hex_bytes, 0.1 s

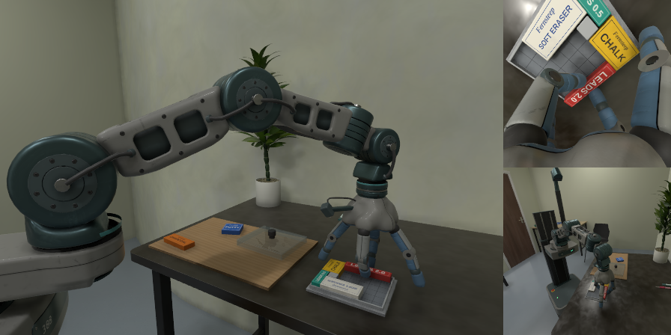R 241 323 591, 0 100 1, 57 0 82, 13, tips 0 -15 158, 98 0 156, 0 17 158, -97 0 156. Camera 355, 0 17 99, 100 2 0

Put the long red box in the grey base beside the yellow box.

7F980680A800800800FFB800800800800800800800800800800800800
